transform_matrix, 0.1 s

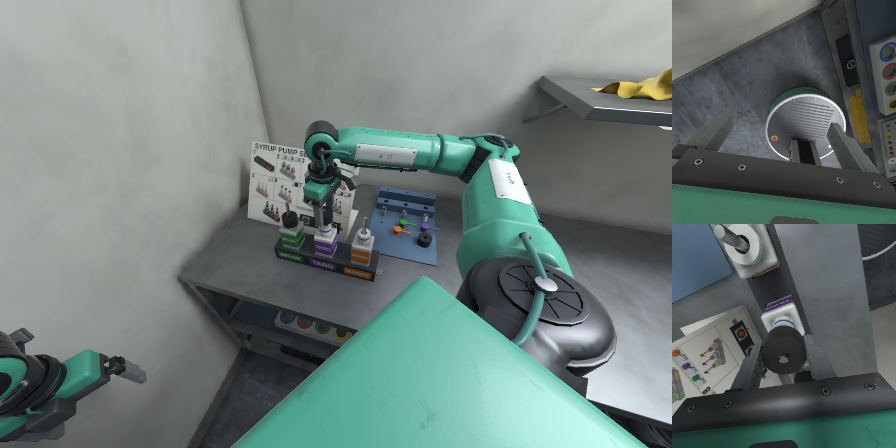R 498 -326 211, 0 0 -100, -38 93 0, 47. L 436 232 119, 0 0 -100, 0 -100 0, 110. Base. Head -40 44. Camera 118 -53 630, 55 -46 -70, -64 -77 0
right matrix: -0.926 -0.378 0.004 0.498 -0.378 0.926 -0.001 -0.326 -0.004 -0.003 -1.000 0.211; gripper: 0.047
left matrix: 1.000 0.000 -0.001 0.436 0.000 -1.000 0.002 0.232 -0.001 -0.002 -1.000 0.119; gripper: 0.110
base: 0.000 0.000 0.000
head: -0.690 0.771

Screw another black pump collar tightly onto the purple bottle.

right matrix: -0.927 -0.376 0.004 0.497 -0.376 0.927 -0.001 -0.326 -0.003 -0.003 -1.000 0.203; gripper: 0.038
left matrix: 1.000 0.001 -0.002 0.437 0.001 -1.000 0.003 0.232 -0.002 -0.003 -1.000 0.119
